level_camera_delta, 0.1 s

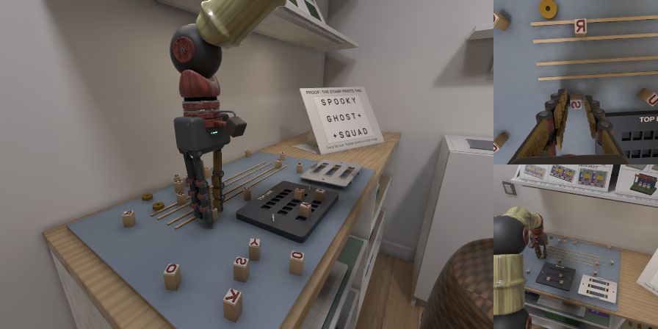R -78 217 408, 1 100 0, 61 -1 79, 28. Camera 261, -1 31 95, 100 3 0

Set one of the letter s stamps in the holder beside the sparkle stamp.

R501501500500500500484
